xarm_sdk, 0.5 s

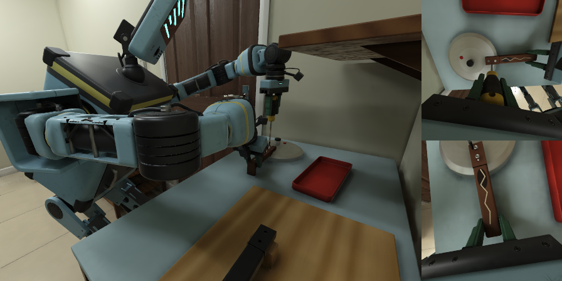R 538 66 43, 20 42 -88, 91 -42 0, 32. L 597 206 201, -2 1 -100, -68 -74 0, 33. Base. Camera 540 -568 349, -23 91 -33, 97 24 -3
right.set_servo_cartesian([537.6, 66.3, 42.6, 179.9, -27.9, 65.4])
right.set_gripper_position(244)
left.set_servo_cartesian([597.1, 205.9, 201.4, -180.0, 1.2, -42.7])
left.set_gripper_position(253)
base.move(0.0, 0.0, 0.0)

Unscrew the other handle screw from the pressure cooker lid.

right.set_servo_cartesian([537.6, 66.4, 42.5, 179.8, -28.0, 65.5])
right.set_gripper_position(0)
left.set_servo_cartesian([597.6, 211.0, 202.3, -180.6, 1.0, -108.2])
left.set_gripper_position(0)
base.move(-0.1, 0.1, 0.0)
